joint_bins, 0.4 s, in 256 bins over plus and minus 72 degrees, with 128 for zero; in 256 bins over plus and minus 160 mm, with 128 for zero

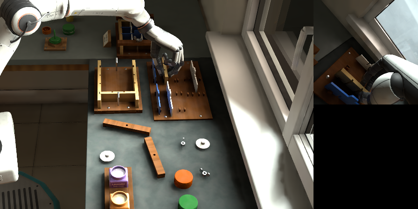R joints -20 33 75 -54 60 30, 776 147 41, -4 -24 -97, 98 -20 1, 8, tips 22 51 176, 34 80 178, 9 80 178, -14 57 92, -30 55 83. Torso joints 278. Base. Camera 273 -1226 1131, 25 72 -65, 96 -28 5

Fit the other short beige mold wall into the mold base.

128 126 125 129 132 122 0 129 135 124 127 124 127 128 124 126 128 128 125 128 129 125 128 128 128 128
